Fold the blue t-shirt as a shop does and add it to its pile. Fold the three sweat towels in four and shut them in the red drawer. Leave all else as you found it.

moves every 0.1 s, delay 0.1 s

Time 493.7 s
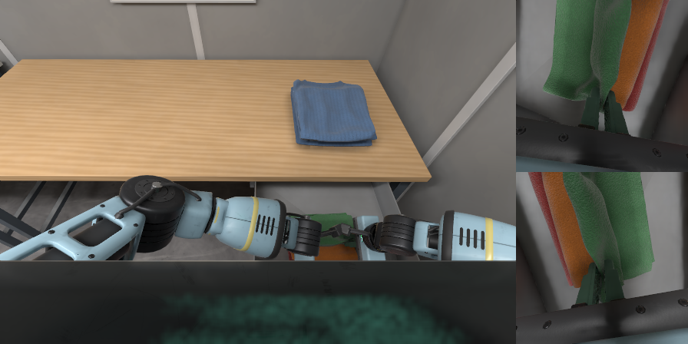C552 R568678320484595528499471596009e627581268 L533677319516595527501528404009e456590298 E500552

R499510495492500500500 L500509495493500500500
R500505496495500500500 L500505496496500500500
R500502498 L500502498498500500500
L500500500
hold
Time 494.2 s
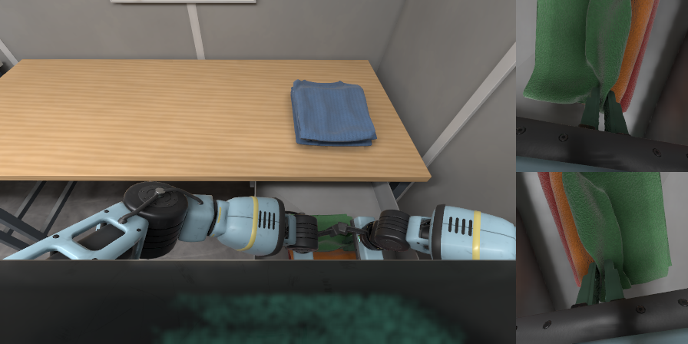C552 R567681319484596521499479598009e626582270 L533680318516596521501521402009e457591297 E500552

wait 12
R500500498499500500510 L499500498499500500510
R500499496498500500513 L499499496498500500514
R499499496 L499499496498500500500
R498498497498500500512 L499498497498500500511
R499499496 L499499496498500500500
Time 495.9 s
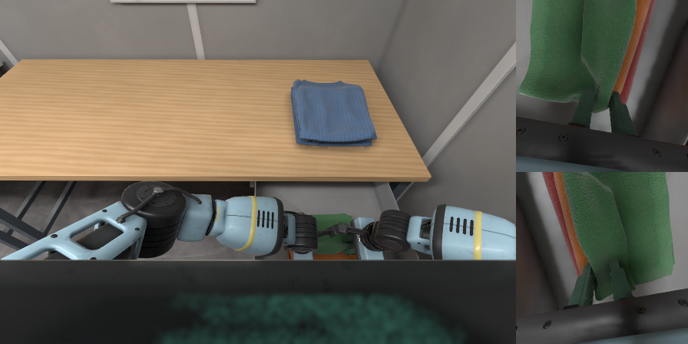C552 R567680317484597518499481598034e626581270 L533680317516597519501519402034e456591297 E500552

R499498496498499500500 L499498496498500500500
R499495494 L499495494498500500500
R500492494498500500504 L500492494498500500504e498494506
R500491493497500500500 L500491493498500500500
R500489493 L500489493498500500500
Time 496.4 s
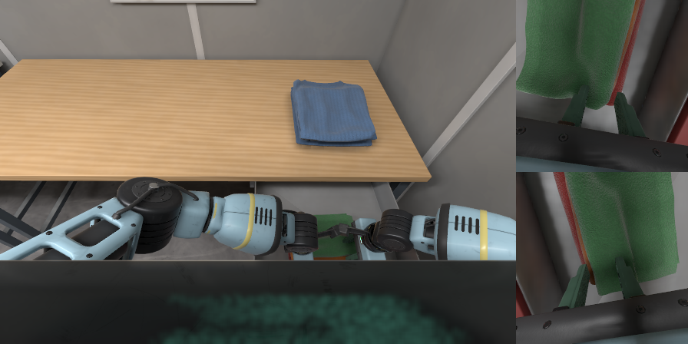C552 R567676313484598514499485599038e628579269 L532676313516598515501515401038e455589299 E500552

R499482497 L499482497
R498476501501500500500 L498476501501500500500
R498473504502500500500 L498473504502500501500
R498473505503500500503 L497473505503500501503
R497472509505500500500 L491473509504500500500
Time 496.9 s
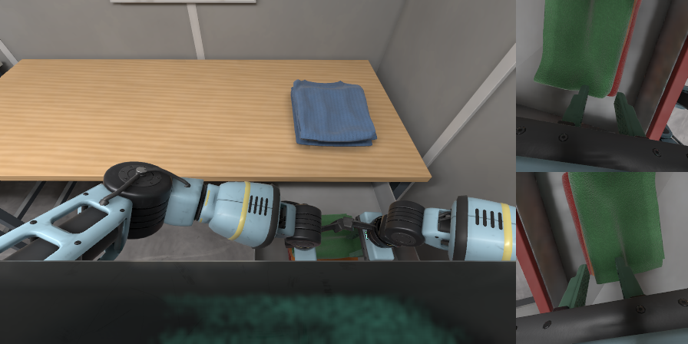C552 R566664314484597517499482598039e631574267 L531664314515597517501518402038e451583303 E500552

R495472513506500500500 L485472514506500500500e482480512
R494472516507500500500 L482472517508500500500e481478511
R494472517508500500500 L482472516508500500500
R494472516508500500500 L482472516507500500500
R494474515507500500500 L483474515506500500500
